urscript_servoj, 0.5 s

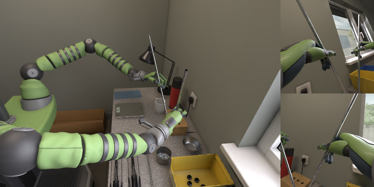R joints 31 57 36 81 -75 -31 36, 873 -162 299, 54 65 -53, 65 8 75, 0, tips 55 67 136, 17 27 119, 5 28 118. L joints 30 63 46 85 -74 -30 19, 847 55 317, 53 -70 -48, -51 18 -84, 0, tips 53 -70 136, 18 -27 121, 5 -28 118. Torso joints 496. Camera 624 -713 811, 9 83 -55, 99 -10 1
servoj([0.5389, 0.9876, 0.6303, 1.4214, -1.3050, -0.5443, 0.6257]) # right
rq_move(255) # right
set_thumb([0.055, 0.067, 0.136]) # right
set_index([0.017, 0.027, 0.119]) # right
set_middle([0.005, 0.028, 0.118]) # right
servoj([0.5250, 1.0925, 0.8104, 1.4807, -1.2996, -0.5265, 0.3386]) # left
rq_move(255) # left
set_thumb([0.053, -0.070, 0.136]) # left
set_index([0.018, -0.027, 0.121]) # left
set_middle([0.005, -0.028, 0.118]) # left
set_torso([0.496])

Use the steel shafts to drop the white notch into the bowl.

servoj([0.4162, 1.1314, 0.5050, 0.9959, -1.6077, -0.5419, 1.0524]) # right
set_thumb([0.046, 0.081, 0.132]) # right
set_index([0.016, 0.025, 0.117]) # right
servoj([0.2873, 1.2641, 0.7064, 1.0244, -1.5688, -0.5013, 0.7097]) # left
set_thumb([0.043, -0.088, 0.128]) # left
set_index([0.016, -0.023, 0.118]) # left
